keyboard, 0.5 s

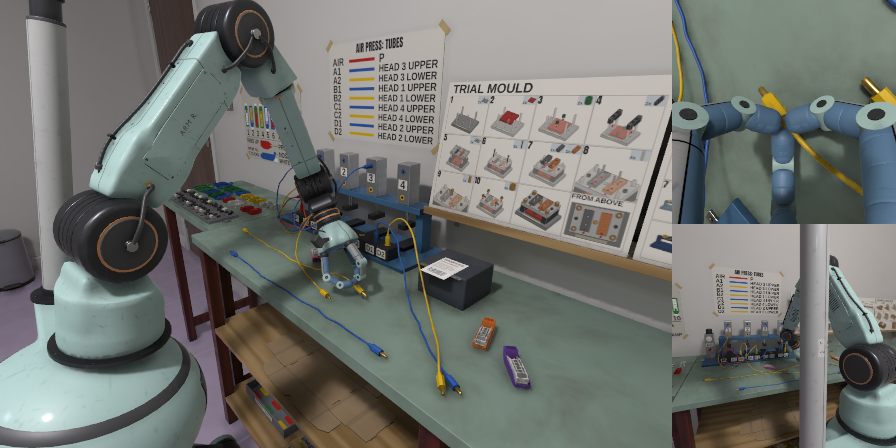R 34 410 740, 36 82 -44, -51 57 64, 5, tips 0 -11 131, 9 5 131, -9 5 131. Base. Camera 438, -1 34 94, 100 2 0

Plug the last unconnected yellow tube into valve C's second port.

> r2 w1 x5 thumb 0 4 -1 index -5 -4 -2 middle 4 -2 -2
